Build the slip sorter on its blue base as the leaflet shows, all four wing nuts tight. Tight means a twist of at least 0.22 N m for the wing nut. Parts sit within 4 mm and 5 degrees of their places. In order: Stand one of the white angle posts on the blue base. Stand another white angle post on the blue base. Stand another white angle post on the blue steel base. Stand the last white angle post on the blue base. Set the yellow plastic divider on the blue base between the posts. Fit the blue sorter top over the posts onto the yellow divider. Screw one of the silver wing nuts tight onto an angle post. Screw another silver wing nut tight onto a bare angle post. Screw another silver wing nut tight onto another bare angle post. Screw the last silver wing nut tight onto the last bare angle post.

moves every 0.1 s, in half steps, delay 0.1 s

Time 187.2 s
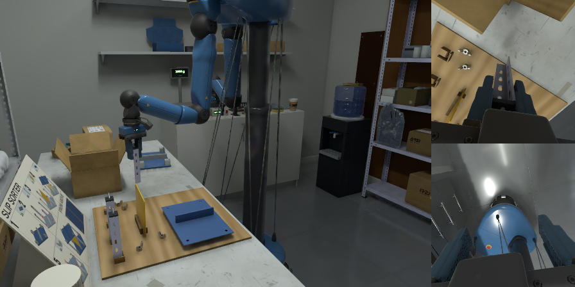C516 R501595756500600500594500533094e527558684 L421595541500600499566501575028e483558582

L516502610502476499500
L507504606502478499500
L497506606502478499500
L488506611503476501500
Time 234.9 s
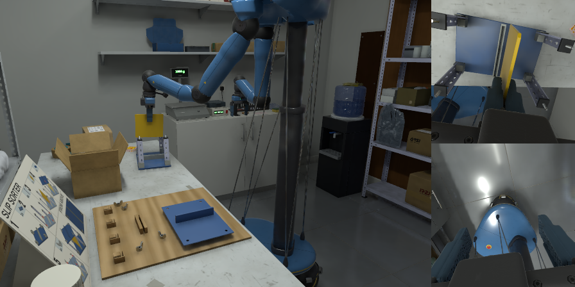C516 R542595758500600500594500534094e569558686 L412586652495600502471497596007e485540614

L504590498
L502564499499500498500
L502532499
L502508499
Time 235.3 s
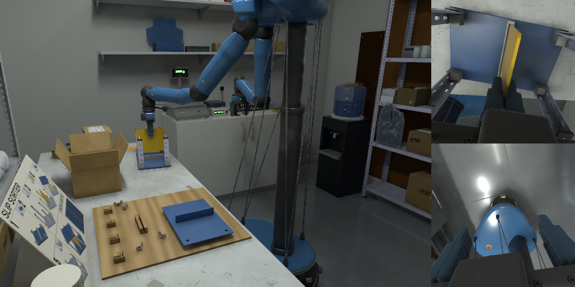C516 R542595758500600500594500534094e569558686 L413604652501600499471501596007e483538615

hold
hold
L500504500503500496500
L499506498503500492500
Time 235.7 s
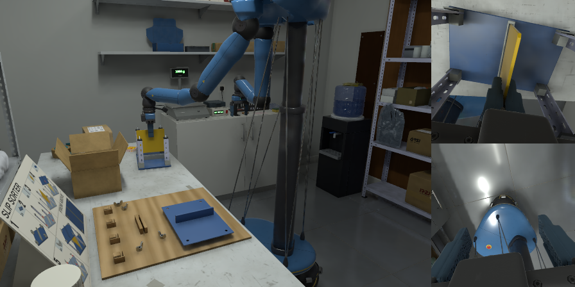C516 R542595758500600500594500534094e569558686 L413604652501600500471501596007e483538615

L497506499
L497508499501500497500
L502510499
L500510500
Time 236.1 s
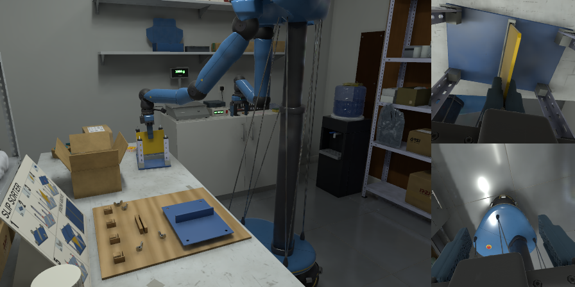C516 R542595758500600500594500534094e569558686 L413606652505600501471500596007e480536615

L500510500
L500508500
L497504499
hold
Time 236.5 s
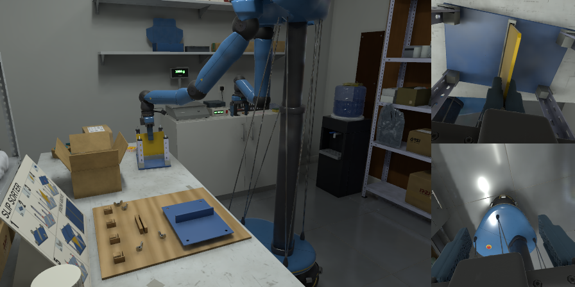C516 R542595758500600500594500534094e569558686 L413608652504600501471500596007e480536615

L495500498
L495500498
L495504498500500500500
L497512499
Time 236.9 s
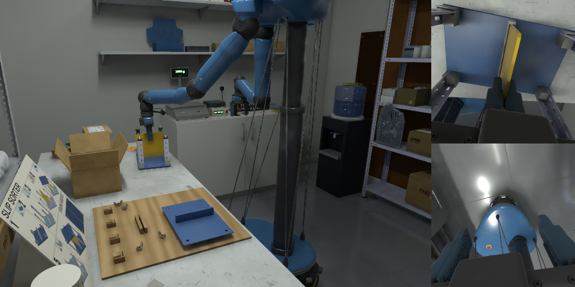C516 R542595758500600500594500534094e569558686 L412609652506600501471500596007e479535615

L500518500498500505500
L505520502497500508500
L505518502497500508500
L504516500499500507500
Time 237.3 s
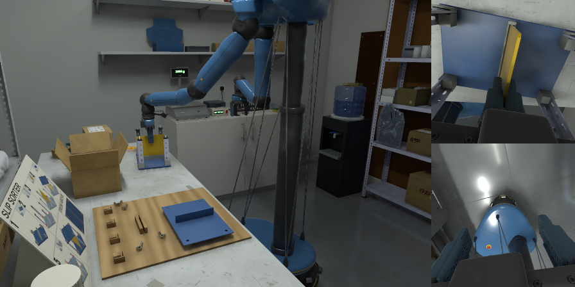C516 R542595758500600500594500534094e569558686 L413613652502600500471501596007e480536616

hold
L502502499
hold
hold
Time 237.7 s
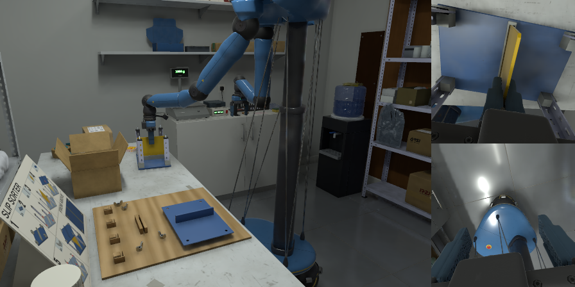C516 R542595758500600500594500534094e569558686 L413614652500600500471500596007e482537615

hold
L500500500499500498510
L500500500499500498507
hold
hold
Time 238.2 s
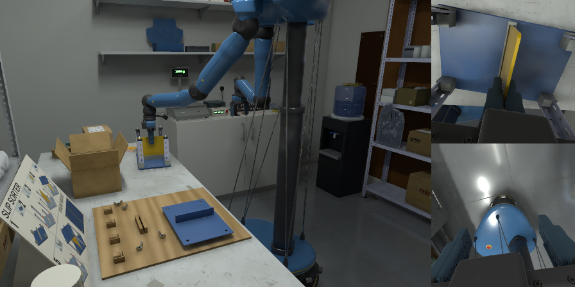C516 R542595758500600500594500534094e569558686 L413614652500600500471500596007e481537616

hold
hold
hold
hold
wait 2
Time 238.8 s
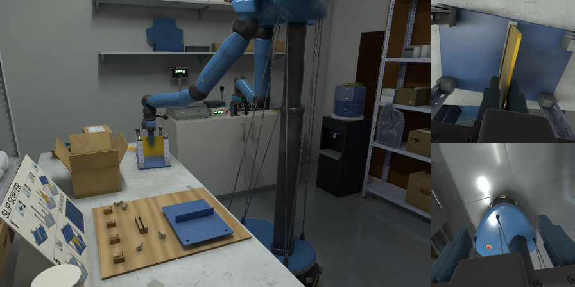C516 R542595758500600500594500534094e569558686 L413614652500600500471501596014e482537616

L500494500
L500474500
L500450500
L501434497
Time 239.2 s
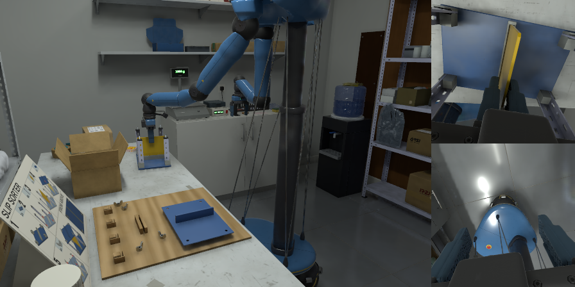C516 R542595758500600500594500534094e569558686 L413610652500600500471501596014e482538615

L503428492500500500524
L514434469
L525444440500498500500
L534462409
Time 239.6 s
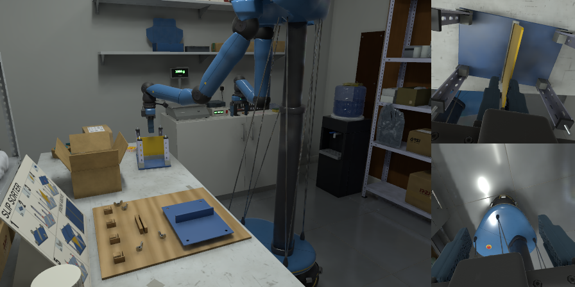C516 R542596758500600500594500534094e569558686 L415595647500600500471500596014e485541613

L543480389499498498500
L547494380499498498500
L548502380499496498500
L547508380
